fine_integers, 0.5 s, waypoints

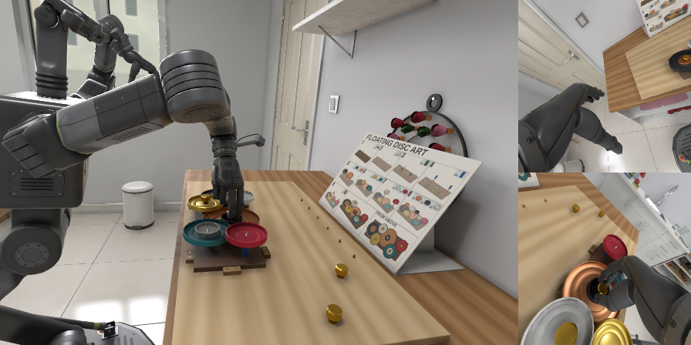R 423 -267 73, 0 0 -100, -20 -98 0, 22, tips 16 28 125, 25 64 126, 6 65 125, -10 42 56, -22 42 51. L 281 249 348, 0 0 -100, -100 0 0, 96, tips 15 12 123, 21 -106 124, 4 -106 125, -13 -107 122, -28 -104 102. Base. Camera 158 -883 372, 46 84 -27, 89 -46 7
42339,-26708,7311,-31248,3206,-1,2177,1604,2769,12512,2461,6397,12608,577,6495,12519,-981,4179,5626,-2178,4161,5069,28086,24926,34765,22197,-22199,66,9600,1508,1200,12308,2109,-10567,12423,398,-10621,12530,-1253,-10690,12154,-2814,-10439,10221,0,0,0

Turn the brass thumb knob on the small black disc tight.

42233,-26720,7458,-29013,-11878,-7,3084,1504,2293,12460,2358,6927,12508,578,6909,12519,-979,4076,6241,-2090,3895,5579,28016,24904,34782,22209,-22212,67,9600,1508,1199,12309,2109,-10565,12424,398,-10619,12530,-1253,-10689,12154,-2814,-10439,10221,4,0,2
